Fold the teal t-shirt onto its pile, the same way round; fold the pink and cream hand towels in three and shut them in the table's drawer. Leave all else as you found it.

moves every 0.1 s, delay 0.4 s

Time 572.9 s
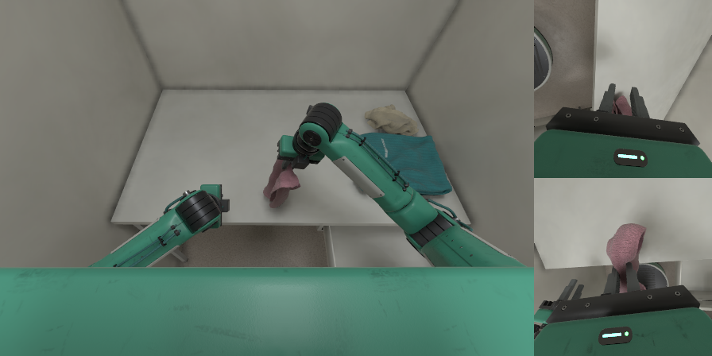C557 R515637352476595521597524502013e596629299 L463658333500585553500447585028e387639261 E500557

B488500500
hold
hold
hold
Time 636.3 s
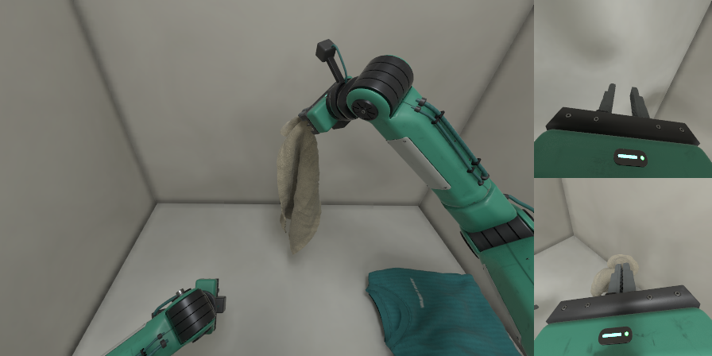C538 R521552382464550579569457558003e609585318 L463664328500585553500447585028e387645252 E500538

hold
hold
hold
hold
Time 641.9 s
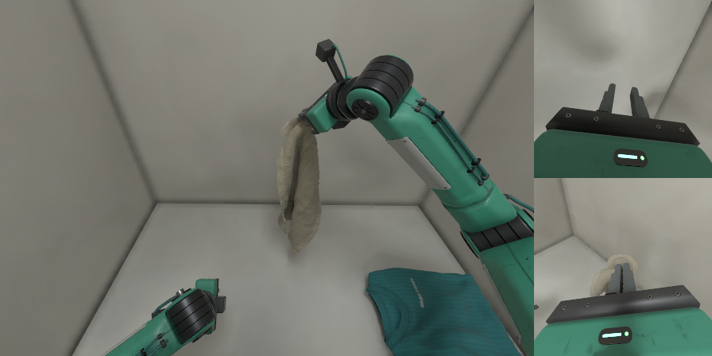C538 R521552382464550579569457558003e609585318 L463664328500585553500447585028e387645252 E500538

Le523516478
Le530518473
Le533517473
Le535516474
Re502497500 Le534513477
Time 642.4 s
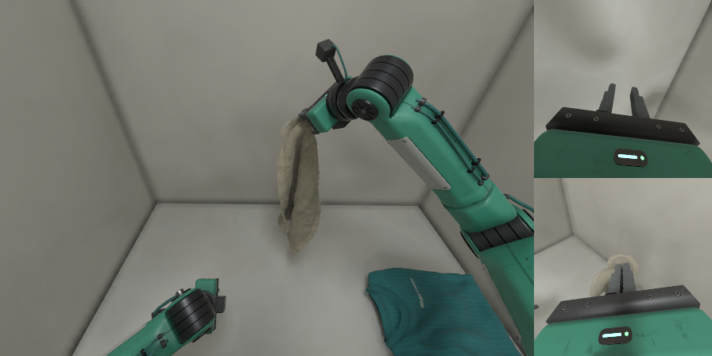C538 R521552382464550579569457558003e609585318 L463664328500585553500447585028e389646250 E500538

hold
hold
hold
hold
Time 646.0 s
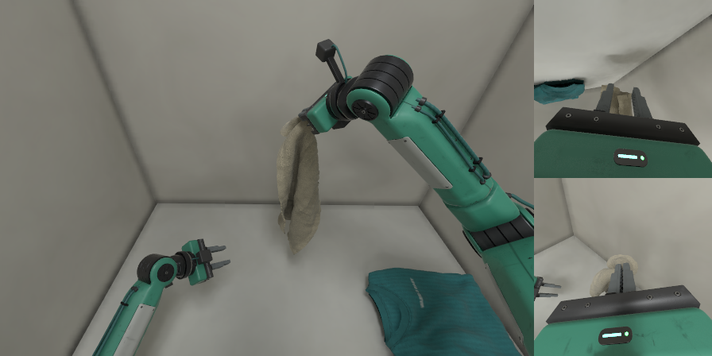C538 R521552382464550579569457558003e609584318 L468658359564553555463459583034e408655242 E500538

L506494508501500489500
L506494507501500488500
L506494506501501488500
L505494505501501489500
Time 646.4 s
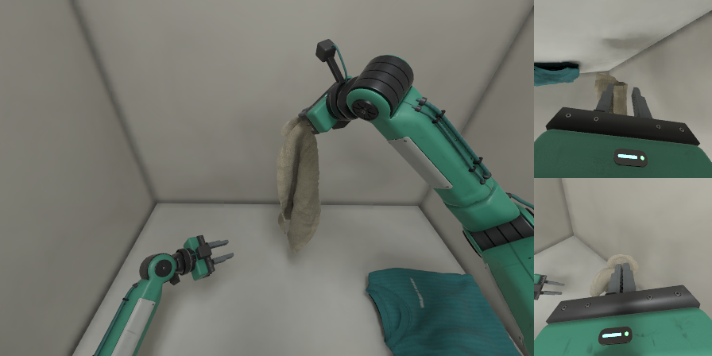C538 R521552382464550579569457558003e609584318 L470655363573540555456465583034e411656244 E500538

L503495503501500493500
hold
L500499499
hold
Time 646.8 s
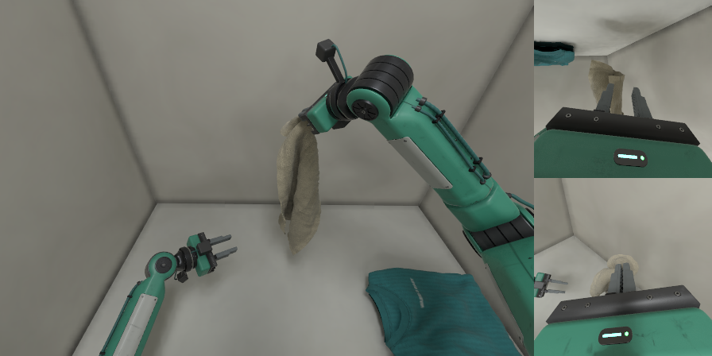C538 R521552382464550579569457558003e609584318 L473653367579526555451472583034e415657246 E500538

hold
hold
hold
R495491499500502500500 L499500497505500504500
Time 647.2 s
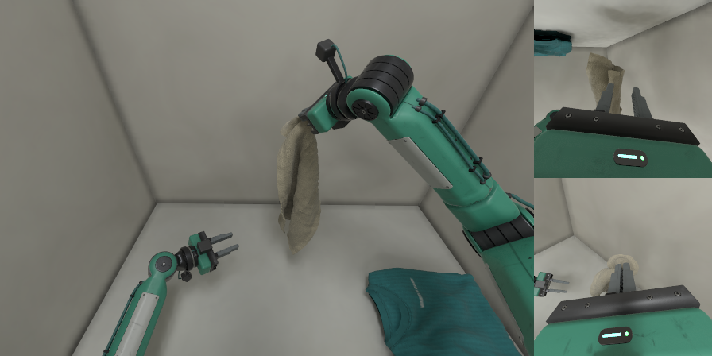C538 R521552382464550579569457558003e609584318 L474652368581521555450475583034e417657246 E500538

R491484499501503500500 L498502495510499508500
R488481499501503500500 L497502495511499509500
R488481499501503500500 L498501495511499508500
R489482500501503500500 L499501495512499508500
R490483500501503500500 L499501495512498509500
R491483500 L499501496511498509500
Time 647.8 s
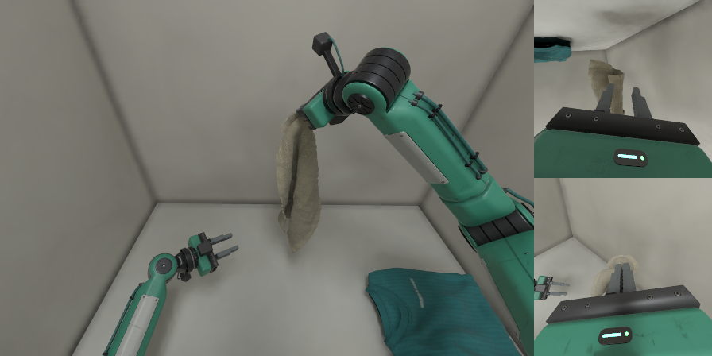C538 R519549382466550580570457557003e606582320 L473653367579521557451466580034e416657244 E500538

R491483499501502500500 L499501496511499508500
R491483499501503500500 L499501496512499509500
R490483499500504500500 L499501496512499509500
R490483499501503500500 L498500496511499508500
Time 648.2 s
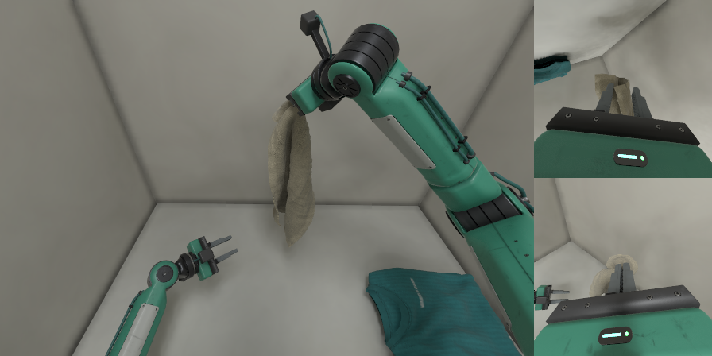C538 R515542383470549582573456553003e600576325 L473654366575521563455446571034e416658240 E500538

R491484499501503500500 L498500496511498508500
R492484499501503500500 L500500497511498509500
R492485499501503500500 L500500497511499509500
R492485499501503500500 L500499497512499509500
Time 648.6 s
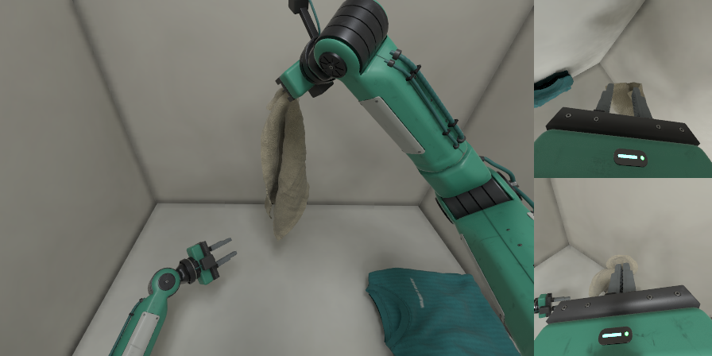C538 R511535383473549583575456550003e594570328 L472655364571519568462429560034e415658236 E500538

R492486500500503500500 L499499498512499508500
R492485499500503500500 L499499498511499508500
R492486499501503501500 L499499498511499509500
R493486499501503501500 L500498498512498509500
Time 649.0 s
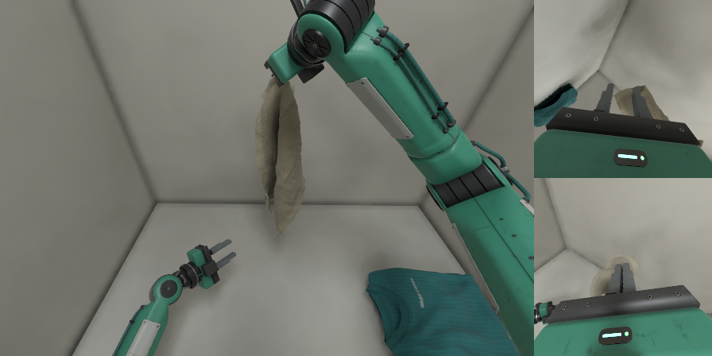C538 R507528384477548585577456546003e588564330 L472655363567516572471416546034e414657233 E500538

R494487499501503500500 L500499499511498509500
R495487499501503500500 L500499499511498509500
R494488499501503500500 L501498499511497510500
R494489499501503500500 L501498500510495511500
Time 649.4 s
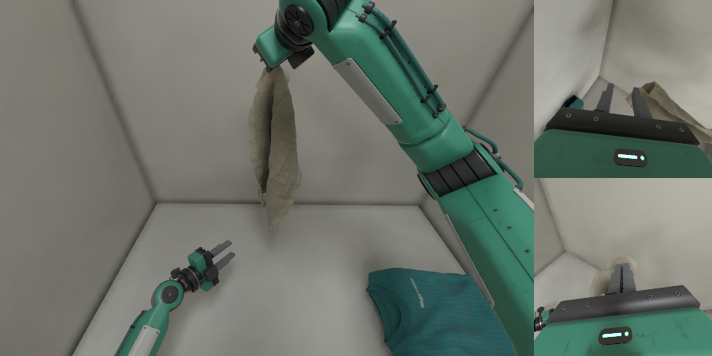C538 R503522384480547586579456542003e583558332 L471655363564512576482406530034e413657231 E500538

R495489498501503500500 L502498500510495511500
R496489498501503500500 L504498500511496511500
R496489499501503500500 L504498500511496511500
R495490499 L504497500510495511500
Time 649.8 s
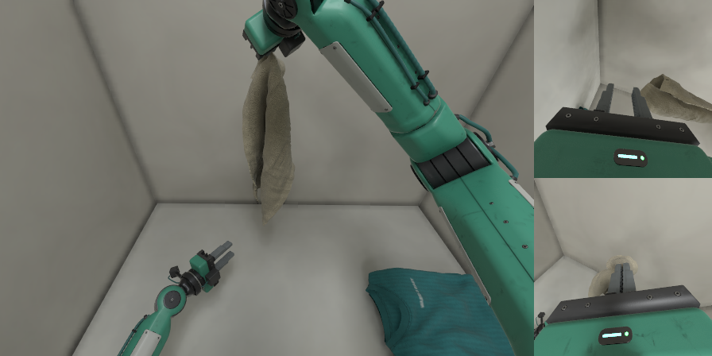C538 R500518384484547587581456539003e578553332 L471655363560507580495401513034e412657229 E500538

R495491499500503500500 L505497500510495511500
R497491499501503500500 L506497500510496511500
R498492499501503501500 L505498500510496510500
L504498499506497506500
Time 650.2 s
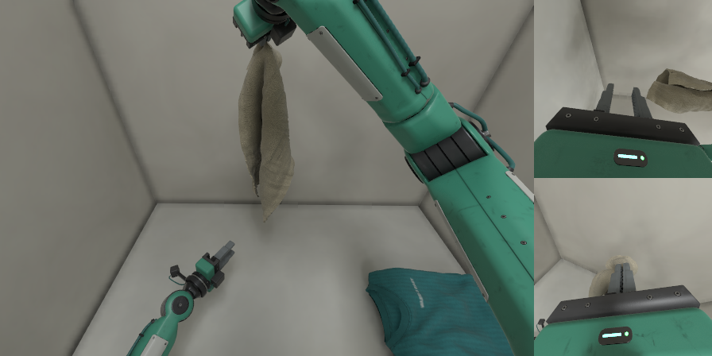C538 R498513385488546588582455534003e574549333 L472654364553504585512401497034e412657229 E500538

R500498498 L502499499502499502500
L501499499
hold
hold
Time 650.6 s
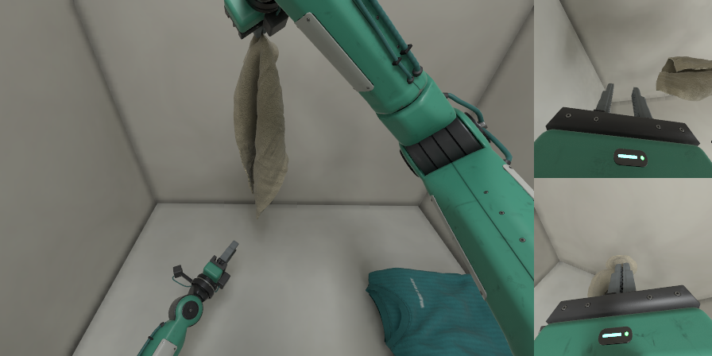C538 R496510385491545589584455531003e570546333 L474654364547498588528406483034e413657229 E500538

hold
hold
R502499498 L501499499
hold
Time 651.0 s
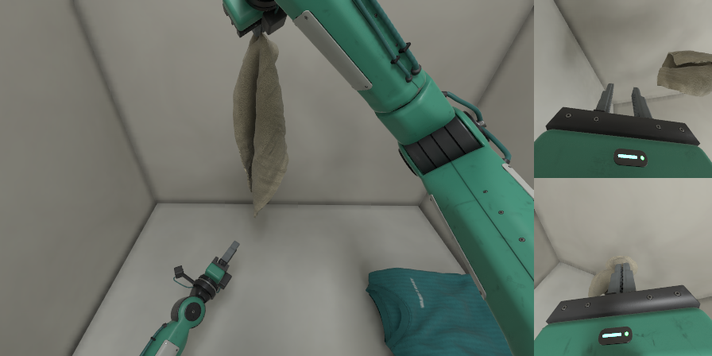C538 R496510385492545589584456531003e570546333 L475654364546498589530406482034e413657229 E500538

hold
hold
hold
hold
